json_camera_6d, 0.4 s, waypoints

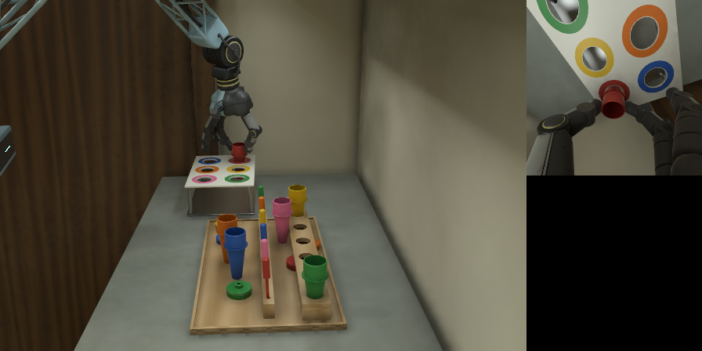R -71 -89 1574, 12 86 50, -88 -14 45, 34, tips 0 -31 175, 30 95 176, 0 26 178, -30 95 176. Camera 570, -2 -94 -33
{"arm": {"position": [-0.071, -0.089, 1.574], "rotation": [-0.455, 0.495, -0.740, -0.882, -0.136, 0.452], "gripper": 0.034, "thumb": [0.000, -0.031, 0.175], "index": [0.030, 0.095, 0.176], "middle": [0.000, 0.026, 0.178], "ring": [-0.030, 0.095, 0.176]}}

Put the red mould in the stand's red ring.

{"arm": {"position": [-0.071, -0.071, 1.581], "rotation": [-0.455, 0.497, -0.739, -0.882, -0.134, 0.452], "gripper": 0.034, "thumb": [0.000, -0.032, 0.175], "index": [0.030, 0.095, 0.176], "middle": [0.000, 0.026, 0.178], "ring": [-0.030, 0.095, 0.176]}}
